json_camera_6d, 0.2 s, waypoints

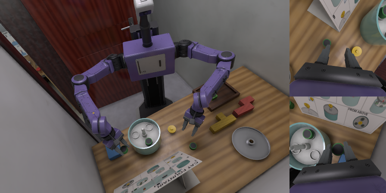R -112 280 866, 47 71 52, -56 70 -44, 38. L 245 189 902, -14 83 55, -77 -44 47, 48. Base. Camera 983, -14 -60 -79
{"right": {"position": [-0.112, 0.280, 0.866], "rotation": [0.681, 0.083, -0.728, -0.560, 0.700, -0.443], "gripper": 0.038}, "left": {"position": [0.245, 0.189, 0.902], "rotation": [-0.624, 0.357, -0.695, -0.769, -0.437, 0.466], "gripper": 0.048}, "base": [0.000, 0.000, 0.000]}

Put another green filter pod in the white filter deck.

{"right": {"position": [-0.095, 0.227, 0.865], "rotation": [0.762, -0.041, -0.646, -0.391, 0.766, -0.510], "gripper": 0.032}, "left": {"position": [0.245, 0.189, 0.902], "rotation": [-0.624, 0.356, -0.696, -0.769, -0.437, 0.466], "gripper": 0.048}, "base": [0.000, 0.000, 0.000]}
